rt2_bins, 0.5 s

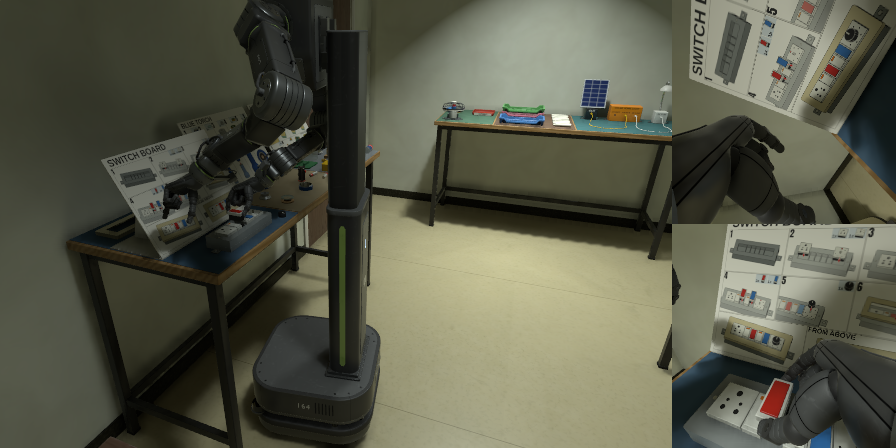R 196 180 81, 12 62 -78, 98 -18 0, 27, tips 13 11 104, 12 64 105, 5 38 53, -8 36 47, -18 35 43. L 261 379 138, 9 50 -86, -98 18 0, 43, tips 12 -1 104, 13 -77 105, 6 -37 62, -8 -34 55, -18 -33 50. Base. Camera -351 1301 567, 19 -90 -40, -98 -21 -1

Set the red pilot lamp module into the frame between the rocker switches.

0 128 128 128 128 128 128 216 127 129 127 128 128 128 128 128 128 128 128 128 128 128 128 128 128 128 128 128 128 120 128 128 128 128 128 128 128 128 128 128 128 128 128 128 128 128 128 128
